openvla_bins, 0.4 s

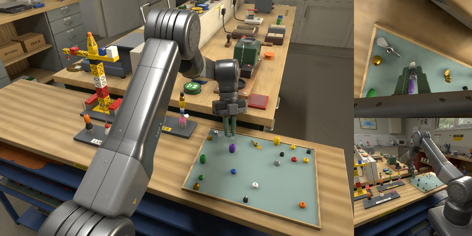R 192 53 928, 8 96 26, 98 -12 13, 13. Base. Camera 624, -3 -82 -58

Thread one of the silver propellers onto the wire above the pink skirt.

97 100 107 130 162 151 20 128 128 128
